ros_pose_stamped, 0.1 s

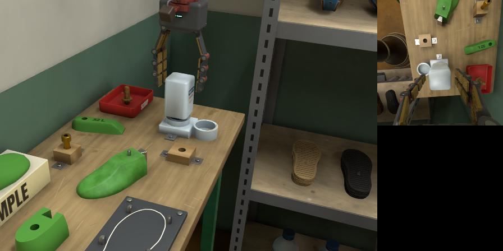R 570 -364 126, 0 0 -100, 91 -41 0, 82. Camera 633 477 465, -9 -88 -47, -100 7 6
pose: {position: {x: 0.5702, y: -0.3638, z: 0.1261}, orientation: {x: 0.841, y: 0.541, z: -0.002, w: 0.002}}
gripper: {position: 0.0820}

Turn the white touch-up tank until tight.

pose: {position: {x: 0.5680, y: -0.3620, z: 0.1613}, orientation: {x: 0.841, y: 0.541, z: 0.008, w: 0.011}}
gripper: {position: 0.1100}
